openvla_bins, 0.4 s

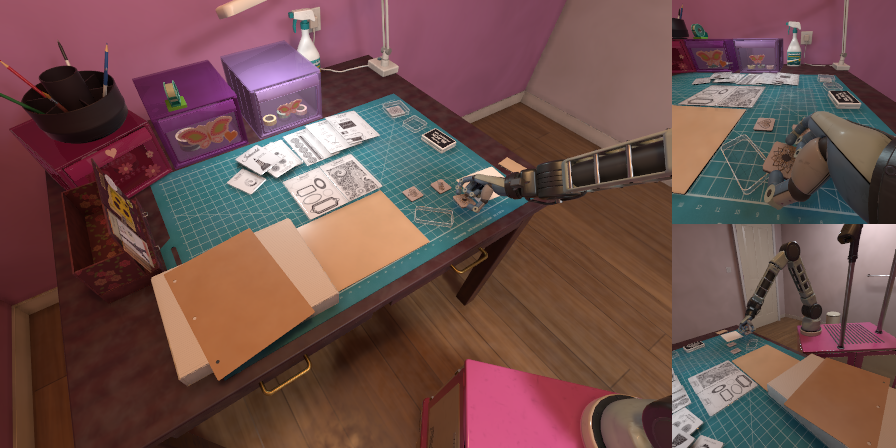R 333 -60 882, -62 63 47, -32 -74 59, 25, tips 13 14 91, 13 65 92, 5 37 55, -8 35 49, -18 34 45. Camera 1454, 0 -63 -78

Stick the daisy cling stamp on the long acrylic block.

116 127 116 125 148 169 33 128 128 128 128 128 128 128 128 128 128 128 128 128 128 128
